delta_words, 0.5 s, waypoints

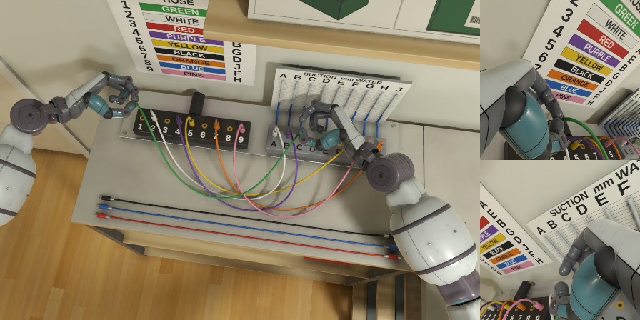R 143 951 443, -91 39 14, 15 0 99, 3, tips 24 42 133, 27 76 135, 9 54 93. L -272 937 502, 89 44 -15, -18 2 -98, 0, tips 23 -49 134, 27 -67 136, 9 -55 86. Base. Camera 1094, -1 94 35, 100 1 0

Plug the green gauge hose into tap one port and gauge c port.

R right 0t500499499i500501500m500500500 L right 2 down 14 tipnear 2 ccw 1 tipright 2t502494497i501505498m500500498 B500500500
